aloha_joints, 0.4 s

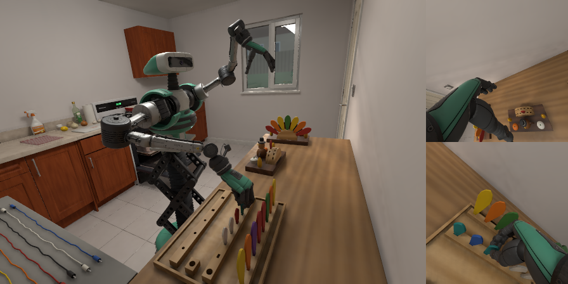R joints 108 96 -121 109 59 -44 41, 441 -478 958, 1 0 -100, 97 -25 1, 4, tips 15 36 125, 24 54 126, 6 55 126, -9 40 66, -21 39 59. L joints 115 3 -57 66 61 -112 54, 490 -40 1394, 0 0 -100, -100 0 0, 96, tips 15 12 123, 21 -106 124, 4 -106 125, -13 -107 122, -28 -104 102. Torso joints 332. Base. Camera 512 -1071 1402, -25 91 -33, 97 23 -8
[1.999, 0.044, -0.989, 1.158, 1.072, -1.953, 0.939, 1.00, 0.015, 0.012, 0.123, 0.021, -0.106, 0.124, 0.004, -0.106, 0.125, -0.013, -0.107, 0.122, -0.028, -0.104, 0.102, 1.887, 1.681, -2.117, 1.901, 1.029, -0.773, 0.716, 0.04, 0.015, 0.036, 0.125, 0.024, 0.054, 0.126, 0.006, 0.055, 0.126, -0.009, 0.040, 0.066, -0.021, 0.039, 0.059, 0.332, 0.000, 0.000, 0.000]

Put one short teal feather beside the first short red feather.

[1.999, 0.045, -0.988, 1.160, 1.072, -1.954, 0.940, 1.00, 0.015, 0.012, 0.123, 0.021, -0.106, 0.124, 0.004, -0.106, 0.125, -0.013, -0.107, 0.122, -0.028, -0.104, 0.102, 1.905, 1.703, -2.065, 1.925, 1.068, -0.836, 0.677, 0.00, 0.018, 0.065, 0.113, 0.021, 0.043, 0.120, 0.005, 0.042, 0.119, -0.009, 0.040, 0.062, -0.020, 0.039, 0.056, 0.332, 0.000, 0.000, 0.000]
